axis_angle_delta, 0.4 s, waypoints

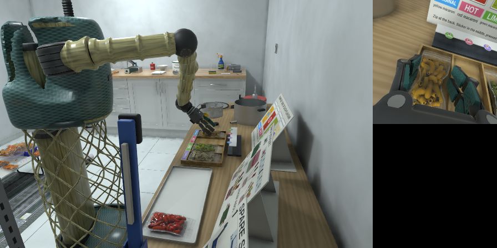R 724 134 55, 72 -15 -68, -20 -98 0, 68. Camera 610 -1231 599, -2 94 -35, 100 1 -4

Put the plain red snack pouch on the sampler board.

position: -1.4 -4.9 3.7; gripper: 7.5
